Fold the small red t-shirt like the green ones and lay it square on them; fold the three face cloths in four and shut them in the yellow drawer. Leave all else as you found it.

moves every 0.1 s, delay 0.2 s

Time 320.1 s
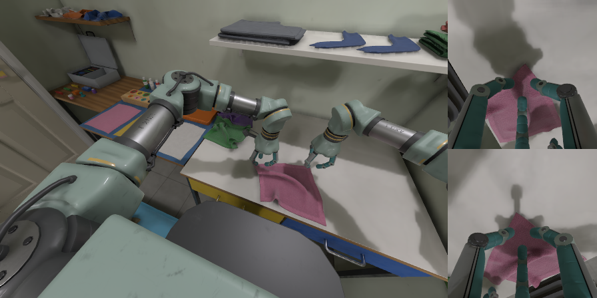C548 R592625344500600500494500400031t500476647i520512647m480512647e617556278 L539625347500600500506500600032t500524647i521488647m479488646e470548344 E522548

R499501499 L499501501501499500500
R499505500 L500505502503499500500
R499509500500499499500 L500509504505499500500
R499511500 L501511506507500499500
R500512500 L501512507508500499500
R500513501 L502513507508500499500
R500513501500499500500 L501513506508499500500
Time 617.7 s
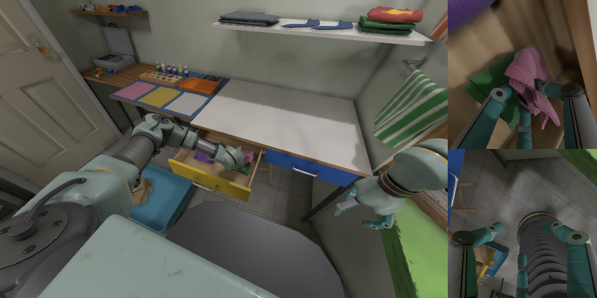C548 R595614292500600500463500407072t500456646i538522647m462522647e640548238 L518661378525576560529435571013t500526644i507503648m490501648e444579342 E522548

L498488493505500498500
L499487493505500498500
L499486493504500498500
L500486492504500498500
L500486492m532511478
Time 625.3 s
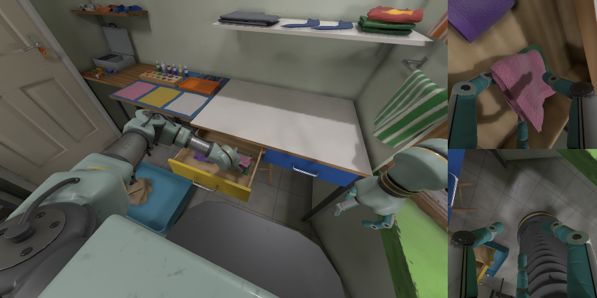C548 R595614292500600500463500407072t500456646i538522647m462522647e640548238 L512658370521582553531443576077t500546647i540477646m460477647e438575342 E522548

L497501489491500504500e507488504
L496502489490500504500
L495501490490500504500
L495502489490500504500
L495502489491500504500
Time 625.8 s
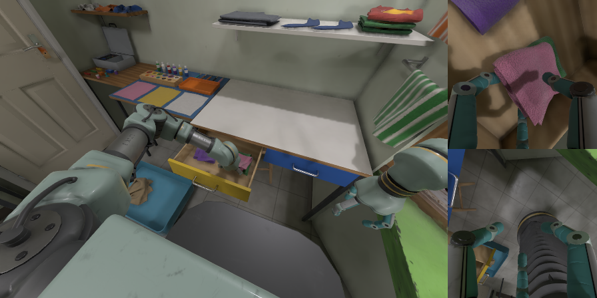C548 R595614292500600500463500407072t500456646i538522647m462522647e640548238 L511659366516590541534456583077t500546647i540477646m460477647e440571343 E522548

L496502490491500504500
L496502491490500504500
L496500491491500503500
L497496493
L498492495499500500500
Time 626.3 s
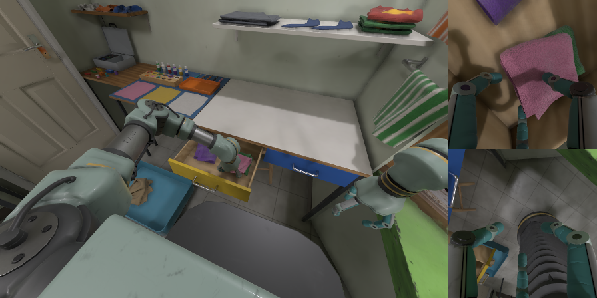C548 R595614292500600500463500407072t500456646i538522647m462522647e640548238 L509661361511596526536472589077t500546647i540477646m460477647e442568344 E522548

L498488497502500500500
L498487498503500499500
L499486499503500499500
L499486499504500498500
L500486500504500498500
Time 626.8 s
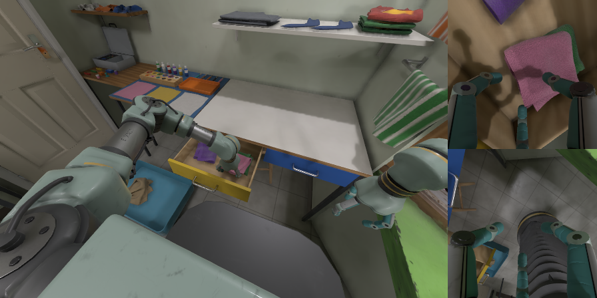C548 R595614292500600500463500407072t500456646i538522647m462522647e640548238 L508657359510596526536472589077t500546647i540477646m460477647e441565345 E522548

L500486500505500498500
L500486501505500498500
L500486501505500498500
L500487501505500498500
L500487501505500498500
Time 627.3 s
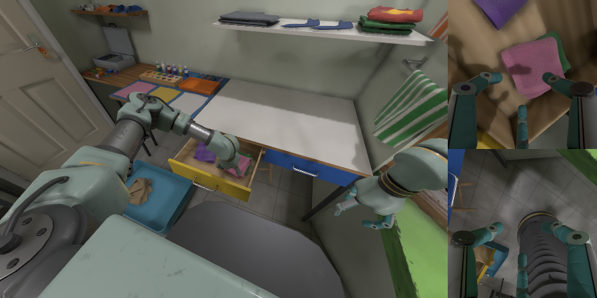C548 R595614292500600500463500407072t500456646i538522647m462522647e640548238 L508651360513594533536465587077t500546647i540477646m460477647e439563345 E522548

L500487501506500498500
L500486501505500497500
L500487501505500498500
L500489501504500498500
L500492500503500499500
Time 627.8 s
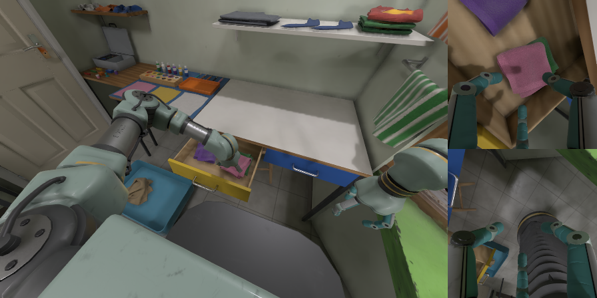C548 R595614292500600500463500407072t500456646i538522647m462522647e640548238 L509645361516590540534457583077t500546647i540477646m460477647e437561345 E522548

L499494500502500499500
hold
hold
hold
L497496496503500499500
